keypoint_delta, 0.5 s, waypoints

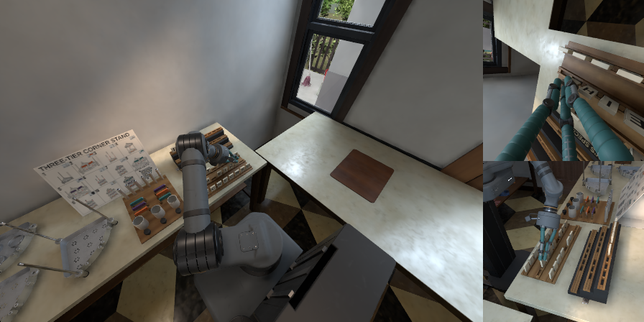R -35 757 659, 52 74 42, 26 33 -91, 10. Base. Camera 829, 0 76 65, 100 0 0

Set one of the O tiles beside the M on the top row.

R392400601466506516460510526 B500500500
